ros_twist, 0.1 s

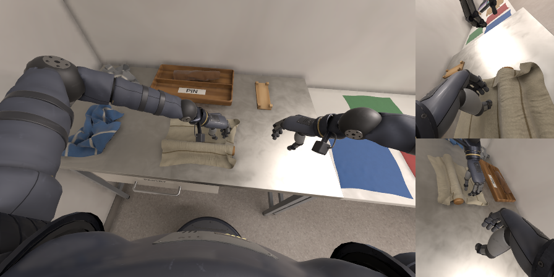R 442 -229 982, 0 0 -100, 71 70 0, 44, tips 15 17 124, 21 76 126, 4 76 125, -12 77 121, -27 79 109. L 504 -8 889, 4 -9 -99, -37 93 -10, 20, tips 15 -30 124, 21 -64 125, 4 -65 125, -12 -65 122, -27 -67 109. Base. Head 6 57. Camera 120 6 1466, 54 5 -84, 10 -100 0

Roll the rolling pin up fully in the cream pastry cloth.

right_twist: {linear: {x: 0.001, y: -0.002, z: 0.003}, angular: {x: 0.00, y: 0.00, z: 0.00}}
right_gripper: {position: 0.044}
right_thumb: {thumb_x: 0.000, thumb_y: 0.000, thumb_z: 0.000}
right_index: {index_x: 0.000, index_y: 0.000, index_z: 0.000}
right_middle: {middle_x: 0.000, middle_y: 0.000, middle_z: 0.000}
right_ring: {ring_x: 0.000, ring_y: 0.000, ring_z: 0.000}
right_little: {little_x: 0.000, little_y: 0.000, little_z: 0.000}
left_twist: {linear: {x: 0.001, y: 0.003, z: -0.010}, angular: {x: -0.02, y: 0.01, z: -0.01}}
left_gripper: {position: 0.020}
left_thumb: {thumb_x: 0.000, thumb_y: 0.000, thumb_z: 0.000}
left_index: {index_x: 0.000, index_y: 0.000, index_z: 0.000}
left_middle: {middle_x: 0.000, middle_y: 0.000, middle_z: 0.000}
left_ring: {ring_x: 0.000, ring_y: 0.000, ring_z: 0.000}
left_little: {little_x: 0.000, little_y: 0.000, little_z: 0.000}
cmd_vel: {linear: {x: 0.000, y: 0.000}, angular: {z: 0.00}}
head: {pan: 0.00, tilt: 0.00}
